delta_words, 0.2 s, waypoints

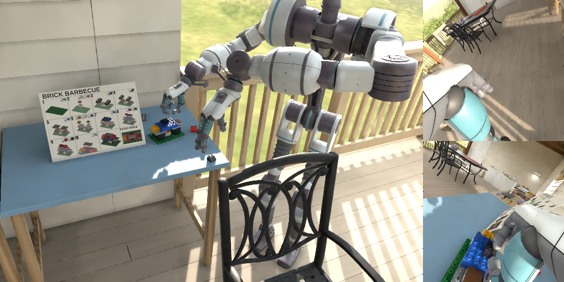R -145 920 1592, -18 96 -22, -74 -28 -61, 7, tips 24 39 133, 26 78 135, 9 54 93. L 47 677 1041, 0 100 0, 54 0 84, 119, tips 21 13 152, 30 -130 154, 6 -130 154. Base. Camera 1803, 4 56 83, 100 -7 0

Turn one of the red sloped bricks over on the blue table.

R right 19 up 5 near 12 tipaway 2 ccw 1 tipright 2 open 10t500492501i499508500m500500500 L right 0m500500500 B500500500
